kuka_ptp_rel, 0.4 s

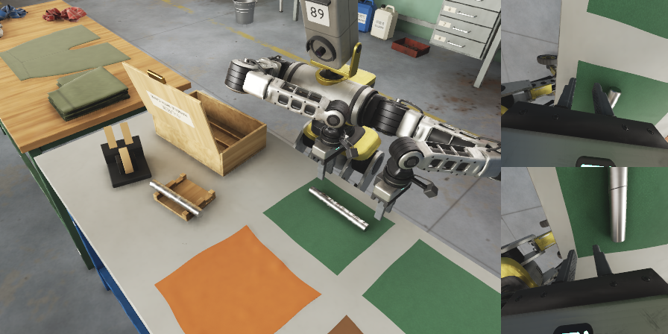R joints 113 -13 -92 98 -68 80 23, 242 140 40, 0 -1 -100, 100 -9 0, 31. L joints 118 95 -101 135 -78 103 -55, 267 344 36, -1 -2 -100, 99 -12 -1, 32. Torso joints 227. Base. Camera 1009 524 780, -56 -51 -66, -67 74 0

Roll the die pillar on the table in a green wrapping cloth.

R: PTP_REL {A1 -0.45, A2 -0.69, A3 -1.14, A4 -0.15, A5 -0.53, A6 -1.04, A7 1.44}
L: PTP_REL {A1 -0.48, A2 0.49, A3 -0.29, A4 0.69, A5 -1.40, A6 -0.33, A7 -0.11}
